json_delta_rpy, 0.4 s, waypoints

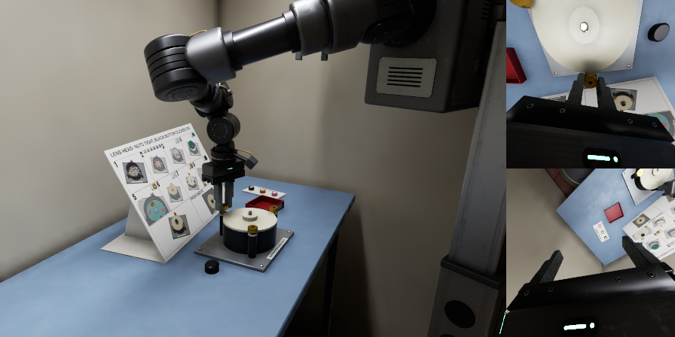R 456 -21 488, 0 0 -100, 0 100 0, 110. L 414 350 100, 1 0 -100, -9 100 0, 23. Base. Camera -319 884 479, 72 -63 -29, -65 -76 2

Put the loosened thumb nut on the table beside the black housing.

{"right": {"position": {"x": 0.0, "y": -0.6, "z": 0.5}}, "left": {"position": {"x": 3.9, "y": -8.6, "z": 13.5}, "rotation": {"roll": 0.0, "pitch": 0.0, "yaw": -6.8}, "grip": 0.00}}
